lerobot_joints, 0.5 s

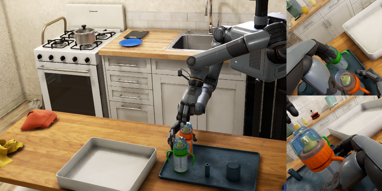R joints 15 9 -36 90 15 -26 76, 614 84 67, 17 90 -41, 98 -18 0, 81, tips 17 -2 124, 28 95 125, 6 95 125, -17 93 121. L joints 115 50 -114 92 -99 64 -77, 615 98 209, 5 -8 -100, -83 -55 0, 79, tips 17 2 124, 28 -93 125, 6 -94 125, -13 -40 64. Torso joints 690. Base. Camera 1520 1248 1021, -47 -77 -43, -84 54 -7
{"right_j1.pos": 15.0, "right_j2.pos": 8.8, "right_j3.pos": -36.1, "right_j4.pos": 90.4, "right_j5.pos": 14.8, "right_j6.pos": -25.6, "right_j7.pos": 75.8, "right_grip.pos": 84, "right_thumb_x.pos": 16.8, "right_thumb_y.pos": -2.1, "right_thumb_z.pos": 123.7, "right_index_x.pos": 27.9, "right_index_y.pos": 94.7, "right_index_z.pos": 125.1, "right_middle_x.pos": 5.6, "right_middle_y.pos": 95.5, "right_middle_z.pos": 125.0, "right_ring_x.pos": -16.7, "right_ring_y.pos": 93.0, "right_ring_z.pos": 121.1, "left_j1.pos": 115.4, "left_j2.pos": 50.2, "left_j3.pos": -113.9, "left_j4.pos": 91.9, "left_j5.pos": -98.9, "left_j6.pos": 63.7, "left_j7.pos": -77.3, "left_grip.pos": 83, "left_thumb_x.pos": 17.1, "left_thumb_y.pos": 2.2, "left_thumb_z.pos": 123.8, "left_index_x.pos": 27.8, "left_index_y.pos": -93.4, "left_index_z.pos": 124.9, "left_middle_x.pos": 5.6, "left_middle_y.pos": -93.8, "left_middle_z.pos": 125.2, "left_ring_x.pos": -13.2, "left_ring_y.pos": -40.3, "left_ring_z.pos": 64.1, "t1.pos": 690.1, "forward.pos": 0.0, "left.pos": 0.0, "turn_left.pos": 0.0}

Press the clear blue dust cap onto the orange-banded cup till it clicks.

{"right_j1.pos": 12.6, "right_j2.pos": 23.6, "right_j3.pos": -34.4, "right_j4.pos": 105.5, "right_j5.pos": 23.3, "right_j6.pos": -29.9, "right_j7.pos": 78.4, "right_grip.pos": 96, "right_thumb_x.pos": 16.6, "right_thumb_y.pos": -9.0, "right_thumb_z.pos": 123.2, "right_index_x.pos": 28.3, "right_index_y.pos": 102.1, "right_index_z.pos": 124.2, "right_middle_x.pos": 5.6, "right_middle_y.pos": 102.2, "right_middle_z.pos": 124.0, "right_ring_x.pos": -17.7, "right_ring_y.pos": 101.9, "right_ring_z.pos": 121.0, "left_j1.pos": 124.9, "left_j2.pos": 72.5, "left_j3.pos": -116.2, "left_j4.pos": 115.6, "left_j5.pos": -105.1, "left_j6.pos": 62.4, "left_j7.pos": -60.4, "left_grip.pos": 88, "left_thumb_x.pos": 17.1, "left_thumb_y.pos": 4.2, "left_thumb_z.pos": 123.7, "left_index_x.pos": 28.3, "left_index_y.pos": -96.6, "left_index_z.pos": 124.7, "left_middle_x.pos": 5.6, "left_middle_y.pos": -97.0, "left_middle_z.pos": 125.0, "left_ring_x.pos": -13.2, "left_ring_y.pos": -40.4, "left_ring_z.pos": 66.4, "t1.pos": 690.6, "forward.pos": -0.2, "left.pos": 0.0, "turn_left.pos": 0.0}
